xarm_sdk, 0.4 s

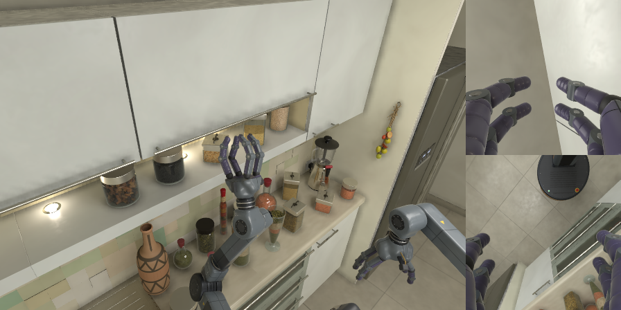R 379 -234 1384, 0 0 -100, 0 100 0, 151, tips 22 -87 176, 22 87 176, -22 87 176, -22 -87 176. L 472 298 1850, 50 16 85, 48 77 -42, 36, tips 22 27 176, 22 -28 176, -22 -28 176, -22 28 176. Camera -323 256 2303, 84 6 -54, 8 -100 1
right.set_servo_cartesian([379.2, -233.7, 1384.3, -179.9, 0.0, 179.9])
right.set_gripper_position(850)
right.move_thumb(22.1, -87.4, 176.0)
right.move_index(22.1, 87.2, 176.1)
right.move_middle(-22.1, 87.2, 176.1)
right.move_ring(-22.1, -87.2, 176.1)
left.set_servo_cartesian([471.7, 297.7, 1850.2, -26.6, 18.1, -40.8])
left.set_gripper_position(201)
left.move_thumb(22.1, 27.4, 176.0)
left.move_index(22.1, -27.5, 176.1)
left.move_middle(-22.1, -27.5, 176.1)
left.move_ring(-22.1, 27.6, 176.1)

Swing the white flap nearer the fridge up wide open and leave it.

right.set_servo_cartesian([378.6, -234.0, 1384.6, -180.0, 0.0, 179.9])
left.set_servo_cartesian([561.7, 306.8, 1817.3, -51.0, 7.0, -44.4])
left.set_gripper_position(202)
left.move_thumb(22.1, 27.8, 176.3)
left.move_index(22.1, -27.7, 176.3)
left.move_middle(-22.1, -27.7, 176.3)
left.move_ring(-22.1, 27.7, 176.3)
